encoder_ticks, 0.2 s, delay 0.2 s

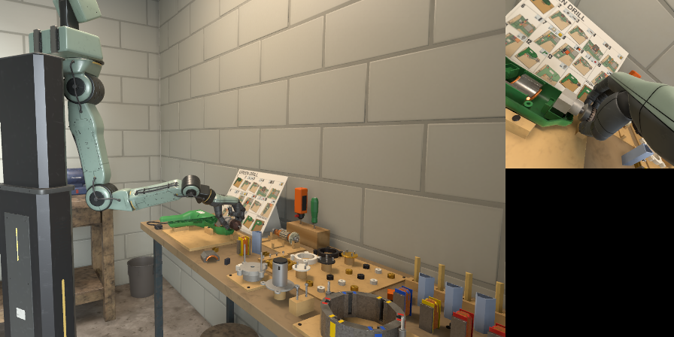R joints 63 3 101 35 -56 -39, 442 -434 72, 32 -16 -93, 80 -47 36, 36, tips 19 28 148, 30 83 150, 8 84 149, -13 51 67. Torso joints 755. Base. Camera -816 -1155 431, 89 44 -9, 45 -89 1
2767,2080,3194,2446,1410,1600,36,19,28,148,30,83,150,8,84,149,-13,51,67,755,0,0,2048

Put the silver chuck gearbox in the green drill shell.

2767,2079,3188,2449,1416,1595,21,23,59,139,29,67,145,7,71,145,-13,51,68,755,0,0,2048
